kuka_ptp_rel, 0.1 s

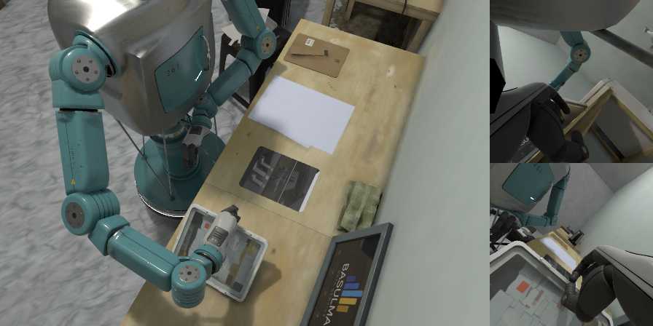R joints 46 43 -23 73 112 -94 -83, 489 -265 101, -5 44 -89, -7 89 45, 0, tips 18 40 106, 18 58 108, 6 45 63. L joints 35 17 -102 101 98 37 -74, 262 -167 -4, 37 -70 -61, -28 54 -79, 21, tips 17 -22 107, 17 -72 107, 6 -43 75. Torso joints 234. Camera 683 -482 942, -27 40 -88, 83 56 -1

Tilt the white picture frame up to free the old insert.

R: PTP_REL {A1 -0.25, A2 -0.97, A3 -0.55, A4 2.05, A5 -0.69, A6 1.09, A7 1.53}
L: GRIP(21.2)
